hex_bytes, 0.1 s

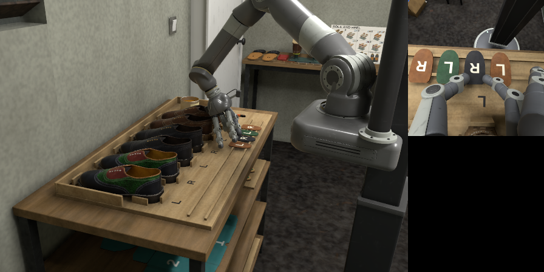R 140 594 1459, 52 84 -18, -33 0 -95, 28, tips 0 -26 176, 30 117 164, 0 25 178, -30 119 162. Base. Camera 641, 1 39 92, 100 -2 0

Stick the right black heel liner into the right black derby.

800800800800800800EA2800800800800800800800800800800800800800800800
